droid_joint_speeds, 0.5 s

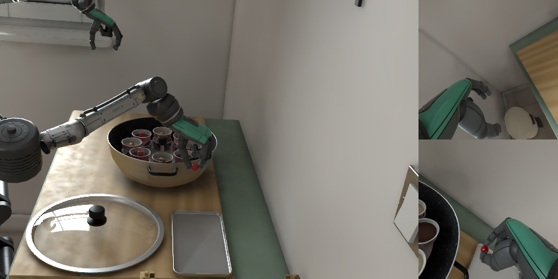R joints 61 68 -47 103 49 -72 48, 578 -368 143, 7 -2 -100, 96 -28 7, 6, tips 15 30 125, 16 59 126, 7 44 69, -10 41 61, -21 40 55. L joints 81 87 -60 107 81 -68 21, 504 415 214, 0 0 -100, -100 1 0, 62, tips 15 -8 125, 24 -86 126, 7 -85 125, -10 -41 66, -21 -39 59. Torso joints 237. Base. Camera 147 -1441 744, 36 83 -42, 93 -35 9

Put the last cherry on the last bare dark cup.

[0.16, -0.55, -0.13, 0.03, -0.34, -0.41, 0.29, 1.00, 0.000, 0.000, 0.000, 0.000, 0.000, 0.000, 0.000, 0.000, 0.000, 0.000, 0.000, 0.000, 0.000, 0.000, 0.000, 0.00, 0.00, 0.00, 0.00, 0.00, 0.00, 0.00, 0.36, 0.000, 0.000, 0.000, 0.000, 0.000, 0.000, 0.000, 0.000, 0.000, 0.000, 0.000, 0.000, 0.000, 0.000, 0.000, 0.001, 0.000, 0.000, 0.000]
